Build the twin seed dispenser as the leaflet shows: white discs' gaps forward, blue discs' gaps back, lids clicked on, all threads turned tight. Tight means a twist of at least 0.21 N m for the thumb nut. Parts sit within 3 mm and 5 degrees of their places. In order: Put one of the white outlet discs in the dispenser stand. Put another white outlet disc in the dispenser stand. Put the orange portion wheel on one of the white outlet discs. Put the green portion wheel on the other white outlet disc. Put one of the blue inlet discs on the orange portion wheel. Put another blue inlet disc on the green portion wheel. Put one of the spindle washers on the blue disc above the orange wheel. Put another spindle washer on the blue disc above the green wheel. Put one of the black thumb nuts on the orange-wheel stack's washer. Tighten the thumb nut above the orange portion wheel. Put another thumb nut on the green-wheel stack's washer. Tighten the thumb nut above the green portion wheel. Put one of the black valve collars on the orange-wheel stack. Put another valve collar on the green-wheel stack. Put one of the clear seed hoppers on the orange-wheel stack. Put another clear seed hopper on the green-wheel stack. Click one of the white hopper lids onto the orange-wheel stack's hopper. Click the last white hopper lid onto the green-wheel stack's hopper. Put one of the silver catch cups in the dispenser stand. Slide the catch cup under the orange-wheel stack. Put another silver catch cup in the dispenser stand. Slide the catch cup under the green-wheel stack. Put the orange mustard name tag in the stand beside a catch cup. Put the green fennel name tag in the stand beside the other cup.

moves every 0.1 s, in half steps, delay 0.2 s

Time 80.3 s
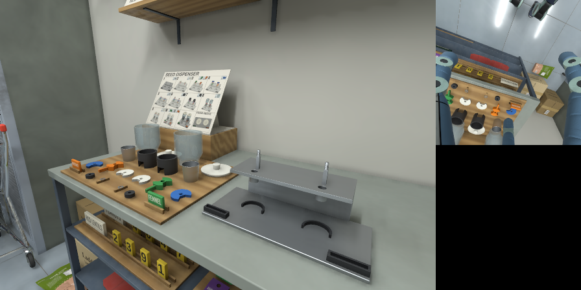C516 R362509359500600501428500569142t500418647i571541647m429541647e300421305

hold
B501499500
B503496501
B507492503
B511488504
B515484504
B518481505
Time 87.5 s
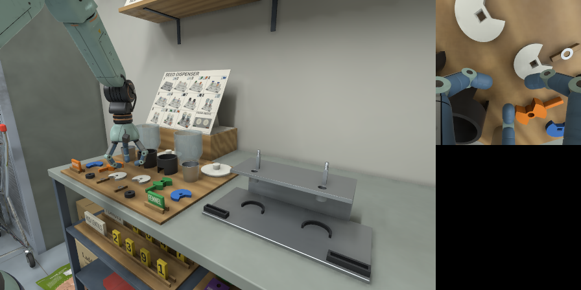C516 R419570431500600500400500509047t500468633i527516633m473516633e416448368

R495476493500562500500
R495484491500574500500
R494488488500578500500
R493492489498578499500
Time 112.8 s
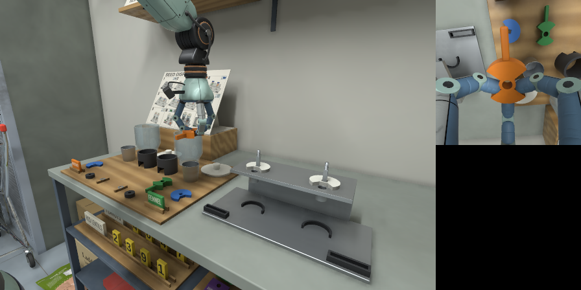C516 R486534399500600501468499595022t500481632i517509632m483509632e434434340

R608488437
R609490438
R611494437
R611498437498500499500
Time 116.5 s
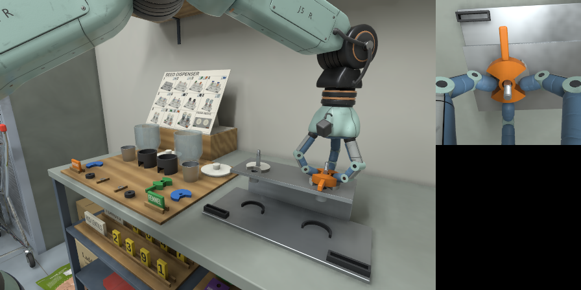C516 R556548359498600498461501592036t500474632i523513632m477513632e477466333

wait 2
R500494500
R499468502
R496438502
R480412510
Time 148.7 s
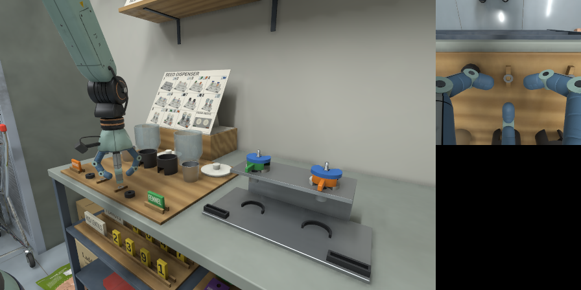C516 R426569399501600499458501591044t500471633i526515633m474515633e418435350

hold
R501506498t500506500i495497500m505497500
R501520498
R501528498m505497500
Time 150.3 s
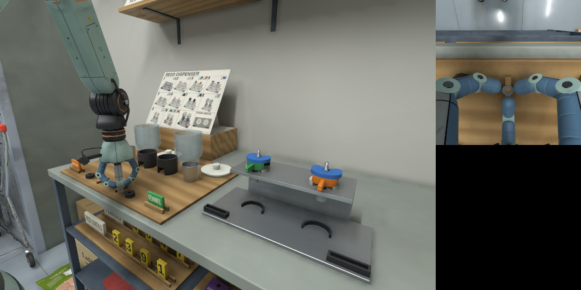C516 R426576398500600500458500591021t500480632i516509631m485509631e420439355

Rm496502502
Rm496502503
hold
Rm495502503
Rm495503504
Rt500505500i496498500m502499502
R502500501
Rt500505500i496497500m503498501
Rt500504500i496497500m504498501
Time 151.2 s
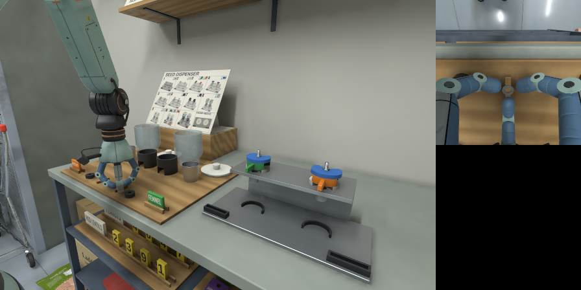C516 R426576398500600500458500591020t500482633i516510633m485509632e420438355

Rt500504500i496497500m504498501
Rt500504500i495498500m504498501
Rt500504500i495498500m504498501
Rt500501499i498499499m501499499
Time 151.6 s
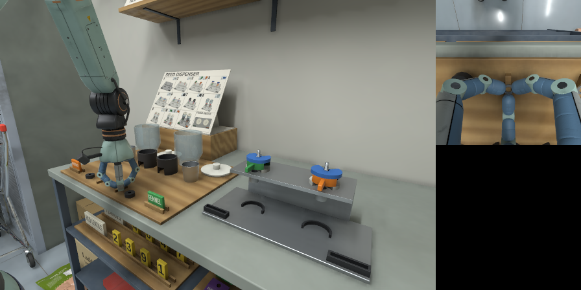C516 R426575399500600500458500591010t500487633i512506633m489507632e420438355

R498502499t500503497i496497496m504497496
Ri496496496
hold
hold
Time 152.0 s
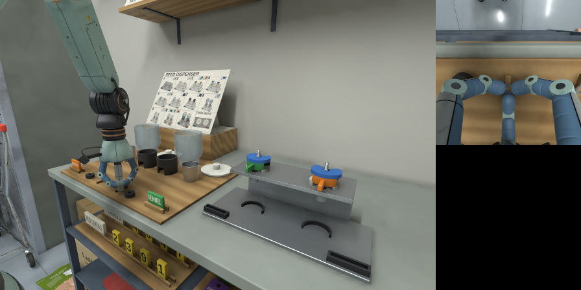C516 R426575398500600500458500591009t500487633i511507633m489506632e420438355

R511476496m504498498
R527452491
R560440481
R588444472
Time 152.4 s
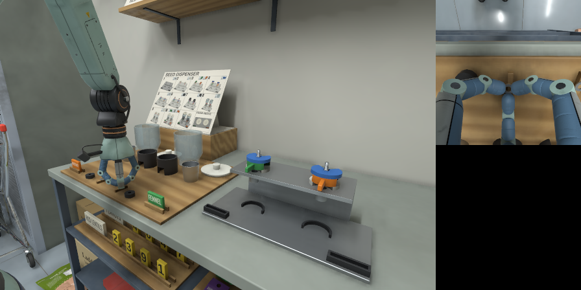C516 R428572398500600500458500591009t500487633i511507633m489506632e420437353

R603448466
R608452463
R608454463
R607454464
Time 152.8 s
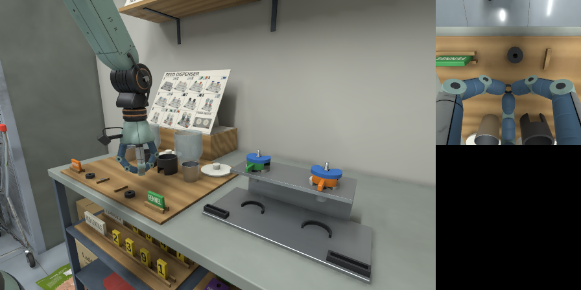C516 R447560392500600500458500591009t500487633i511507633m490506632e423432342

R608454463i497496497
R610454464
R611454462
R608456463
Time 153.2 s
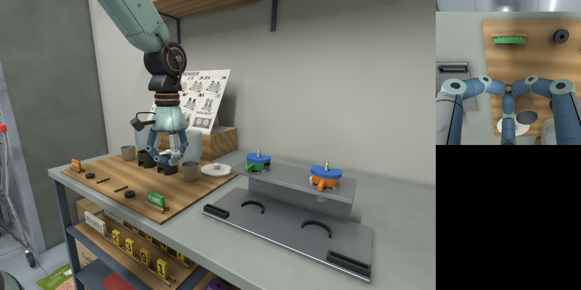C516 R471550383500600500458500591009t500487633i511506633m490506632e428430335

R610458464
R614462462
R614468462
R615472460
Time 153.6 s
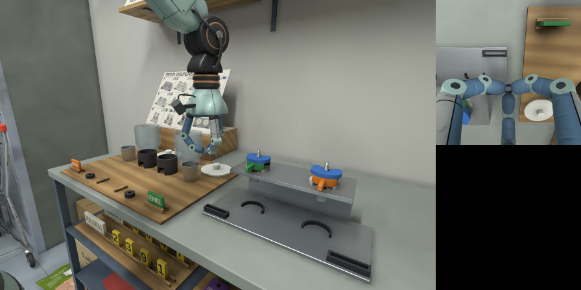C516 R494540376500600500457500591009t500487633i512506633m490506632e435431332

R615478460
R615484460
R615492460
R615498460
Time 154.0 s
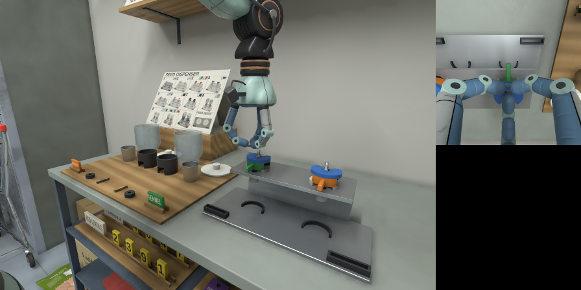C516 R520534367500600500457500590009t500487633i512506633m490506632e447437332

R615502460
R607504464
R577510474
R544514486
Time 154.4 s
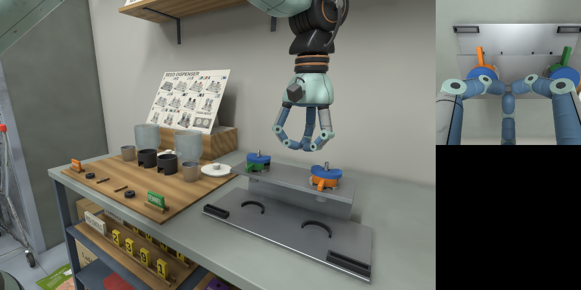C516 R544534359500600500457500590009t500487633i512506633m490506632e463448331

R519510495
R507506498
hold
hold
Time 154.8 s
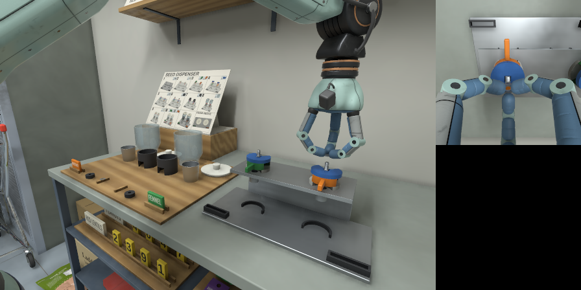C516 R553536356500600500457500590009t500487633i512506633m490506632e472457330

hold
hold
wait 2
R499500502
hold
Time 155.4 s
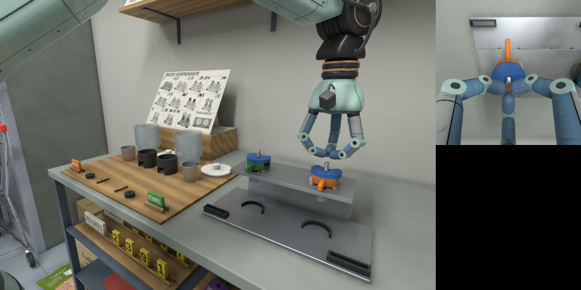C516 R553536355501600500457501590009t500487633i512506633m490506632e472457330

hold
hold
R502510501502500501500
R502518501
R502520501
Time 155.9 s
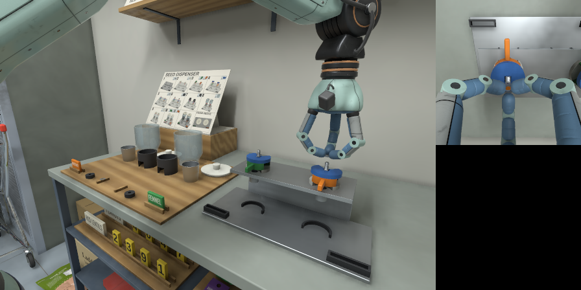C516 R553536356501600500457501590009t500487633i512506633m490506632e472457330

R500516500
R500508500
R500504500
R500500500501500498500
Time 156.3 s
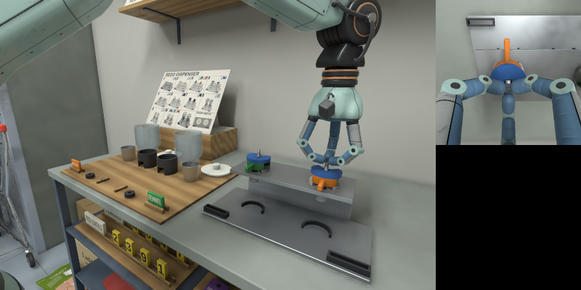C516 R554540356500600500457500590009t500487633i512506633m490506632e473458330

hold
hold
R500506500i495497497m503497497
R500512500
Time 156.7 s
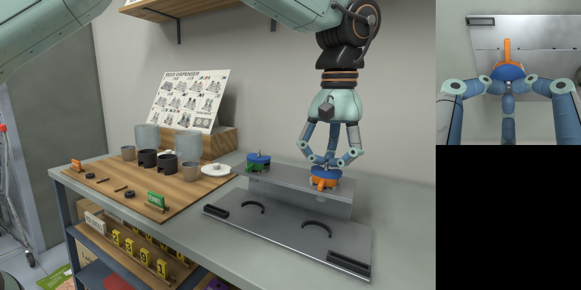C516 R554540356501600501457500590009t500487633i512505633m489506633e473458330

R500516500
R500514500
hold
hold
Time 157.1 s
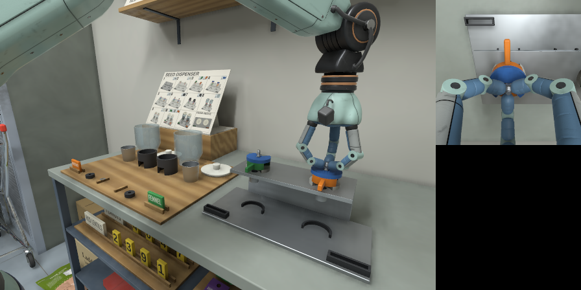C516 R554542356501600501457499590009t500487633i512506633m489505632e473458330

hold
Rt500502499i498498498m502499498
Rt500499500i499500500m501500500
Rt500498500i502501500m498501500
Rt500495500i504502500m496502500
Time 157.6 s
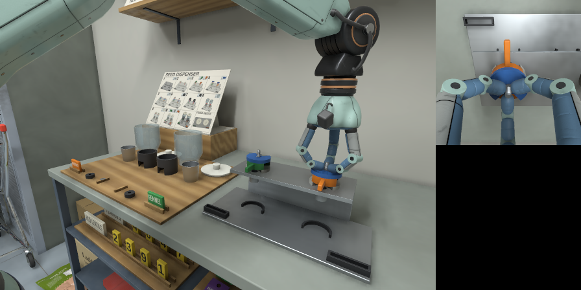C516 R554543356501600501457499590009t500487633i512506633m489505632e473459330

Rt500493500i507504500m493504500
Ri505504500
hold
hold
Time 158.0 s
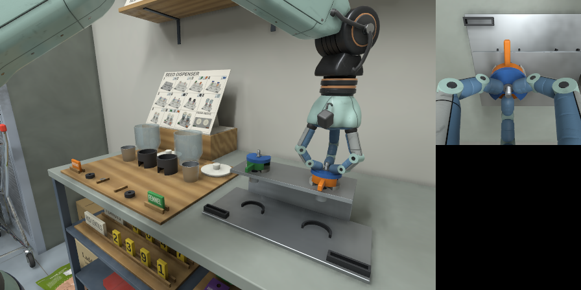C516 R554543356501600501457499590018t500483633i515508633m486507632e473459330

Rm500501501
Rm500501500
R496488502
R489466504
R467454513
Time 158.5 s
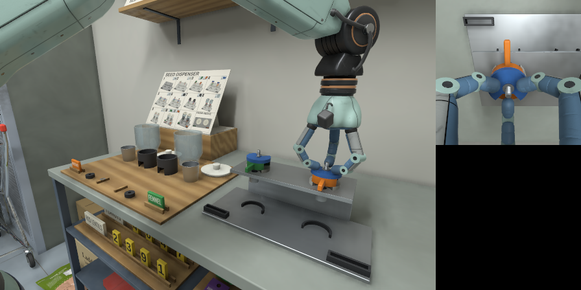C516 R554543356501600501457499590025t500479633i518510633m482510633e473459330

R435458525
R408470537
R393484543
R387494544499500502500
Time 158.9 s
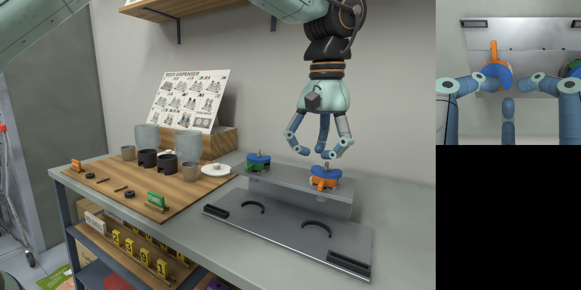C516 R546535359501600501457499590025t500479633i518510633m482510632e466451331

R387500544
R386506545
R387510546
R387514546
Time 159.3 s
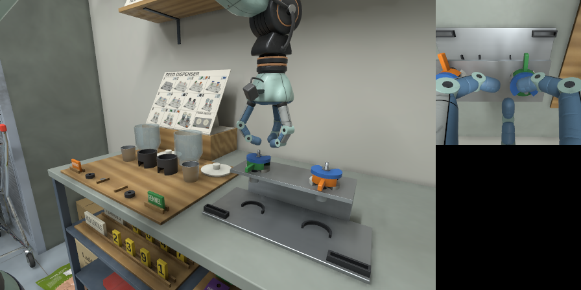C516 R522533368501600500458500591025t500479633i518510633m482510632e450438332

R390518543
R390522543
R390526543
R390530543
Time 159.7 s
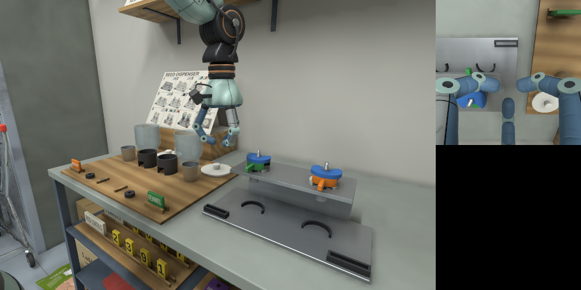C516 R497536378501600500458500591025t500479633i518510633m482510632e436432332

R390534543
R394534541
R393536543
R391538545
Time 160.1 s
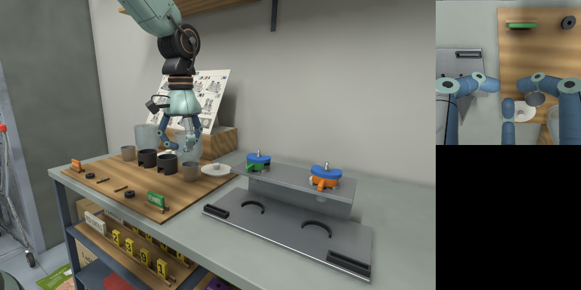C516 R473543387501600500458500591025t500479633i518510633m482510632e428429333

R393538543
R391538542
R393536543
R391538545
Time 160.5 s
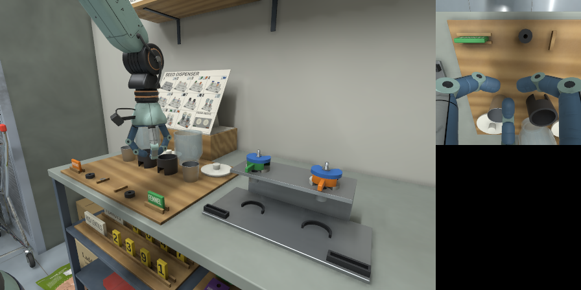C516 R449551396501600500458500591025t500479633i518510633m482510632e422430338

R393538543
R393538543
R395536543
R413536536
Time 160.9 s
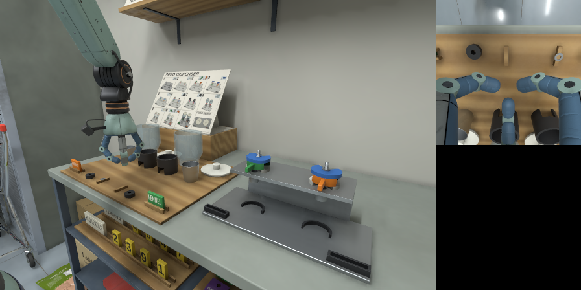C516 R426559405501600500458500591025t500479633i518510633m482510632e417433347

R439536526
R468528515
R488512506
hold
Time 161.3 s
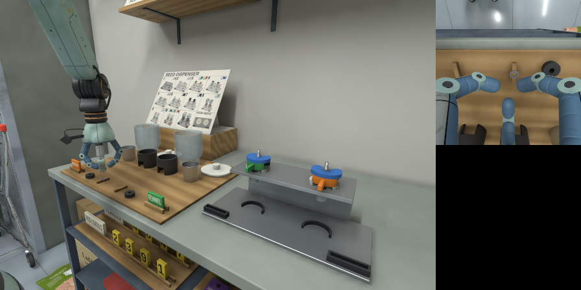C516 R407567412500600500458500591025t500479633i518510633m482510632e410438356

hold
hold
hold
R501516498
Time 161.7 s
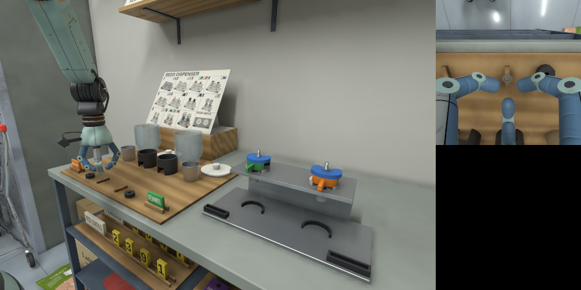C516 R405568413500600500458500591025t500479633i518510633m482510632e410439358

R501532498498500499500
R502536501
R502530501
R500518500
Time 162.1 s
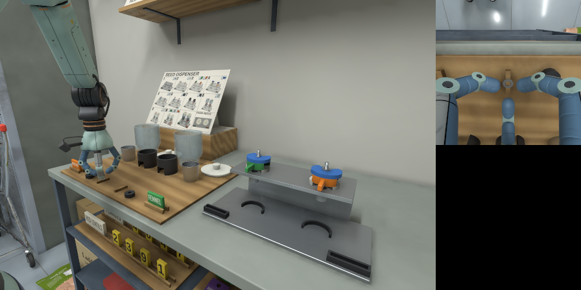C516 R406573413500600500458500591025t500479633i518510633m482510632e410441360

hold
hold
Rt500505500i495497500m503498501
hold
Rt500505500i495497500m503498501
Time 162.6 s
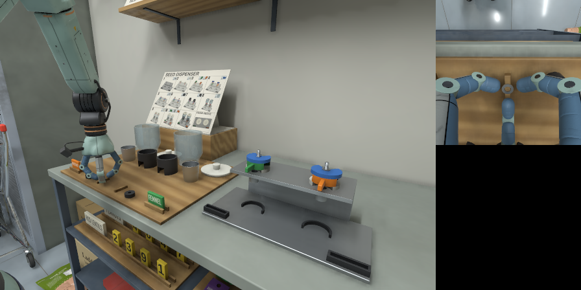C516 R406576413500600500458500591025t500479633i518510633m482510632e410443363

R500500497t500504500i495497500m504498501
Rt500504500i495497500
Rt500504500i495497500m504498501
Rt500499499i499500499m504498500
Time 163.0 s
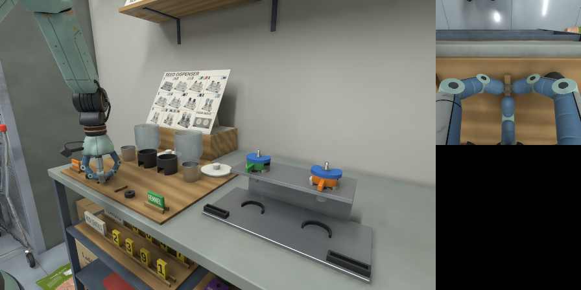C516 R406575413500600500458500591014t500485633i513507633m486508632e410443363

Rt500499499m504498500
Rt500502499i497498498m502499499
R500500500t500505498i495496497m503498498
Ri494496497
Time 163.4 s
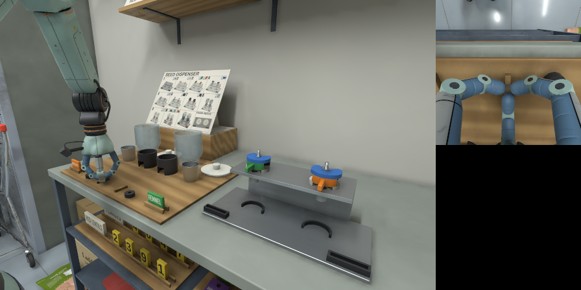C516 R406575413500600500458500591010t500486633i510506633m489506633e410443362

Rm503498497
hold
hold
R507474498
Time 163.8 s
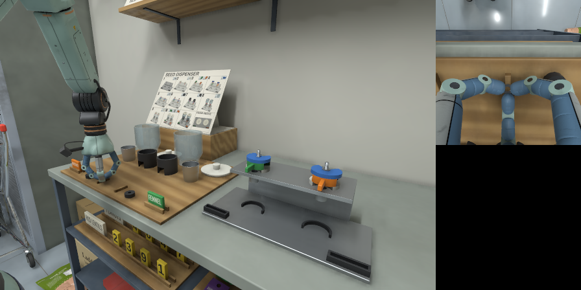C516 R406575413500600500458500591009t500486633i509507633m489506633e410443362

R521448493
R554438484
R585442473i496495496
R607452467
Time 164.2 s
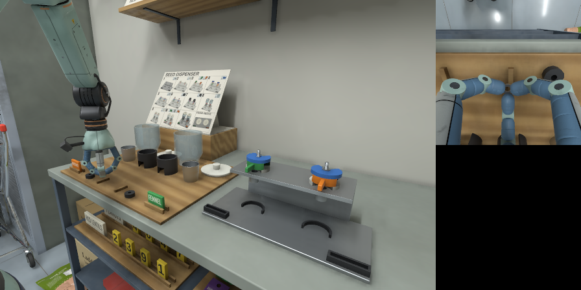C516 R408570412500600500458500591009t500486633i509507633m489506632e411439358

R613462466
R617468464
R617468464500500500500
R617470464
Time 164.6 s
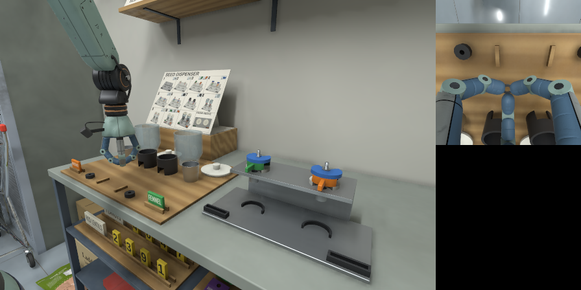C516 R429559406500600500458500591009t500486633i510506633m489506632e418433347

R618470463
R615470463
R617468464
R618470463
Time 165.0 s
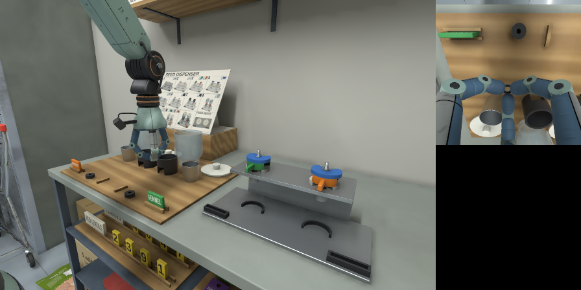C516 R454552398499600501458499591009t500486633i510506633m489506632e425432341

R617472464
R620470464
R616470466
R617470464
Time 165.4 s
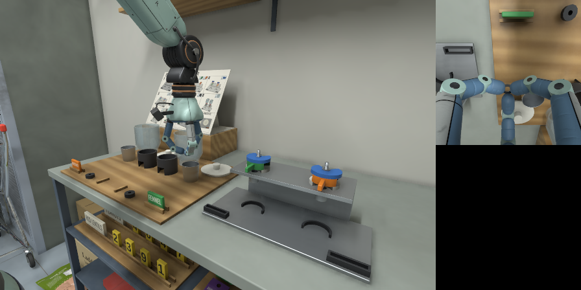C516 R480546390499600501458499591009t500486633i510506633m489506632e433433338

R615470463
R611472465
R604476467
R574490477
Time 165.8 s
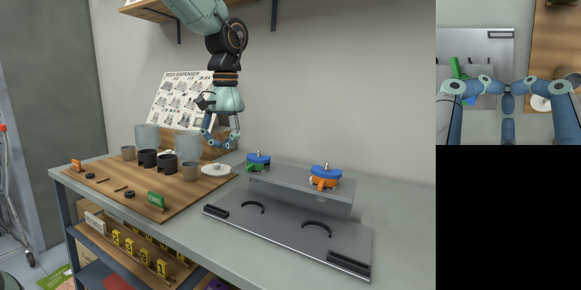C516 R505539382499600500457499590009t500486633i510506633m489506632e443437337

R541504486
R518506496t500505497i496496497
R508504499
hold
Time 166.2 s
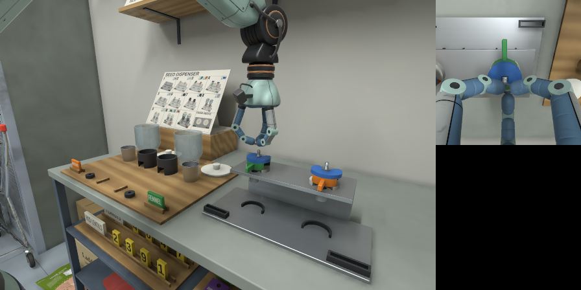C516 R522536377500600500457500590009t500486633i510506633m489506632e452442337

hold
hold
R496508502
R496514502
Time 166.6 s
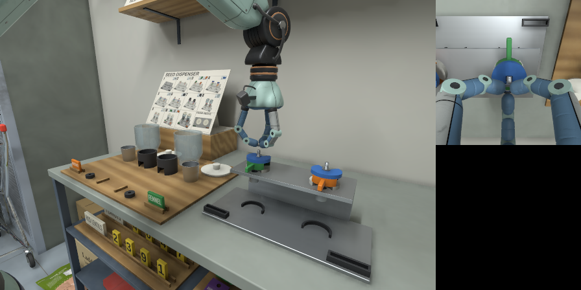C516 R523537377500600500457500591009t500487633i510505634m489506632e453443337

R499514502
R500512503
hold
hold
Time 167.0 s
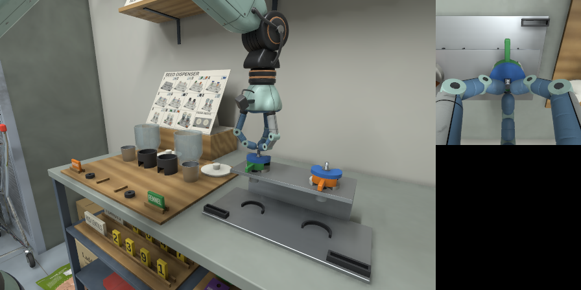C516 R522539377500600500457500590009t500487633i510505634m489506632e453443337

hold
R498508499
R500514500
R500516500
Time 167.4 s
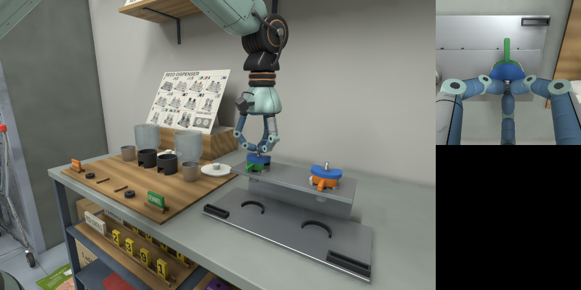C516 R522540378500600500457500591009t500487633i510505634m489506632e453443337

R500514500
Rm503497498
R500502500
hold
